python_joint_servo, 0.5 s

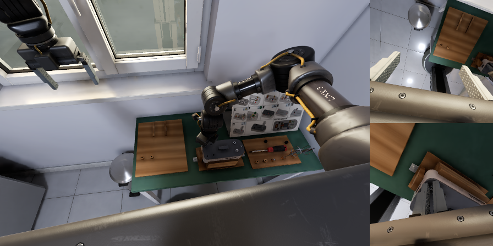R joints 79 22 -117 107 -63 -18 -48, 419 -166 130, 0 0 -100, 66 -75 0, 8. L joints 127 29 -119 100 -75 29 157, 532 252 481, 0 0 -100, 0 -100 0, 110. Torso joints 898. Base. Camera 120 -13 801, 54 -10 -84, -18 -98 0
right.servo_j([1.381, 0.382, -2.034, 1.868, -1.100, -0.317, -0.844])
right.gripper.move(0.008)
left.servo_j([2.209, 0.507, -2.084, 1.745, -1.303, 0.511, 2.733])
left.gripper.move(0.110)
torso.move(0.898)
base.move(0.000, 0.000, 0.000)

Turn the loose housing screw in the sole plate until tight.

right.servo_j([1.299, 0.417, -1.894, 1.863, -1.216, -0.361, 0.327])
right.gripper.move(0.000)
left.servo_j([2.210, 0.508, -2.084, 1.746, -1.304, 0.511, 2.734])
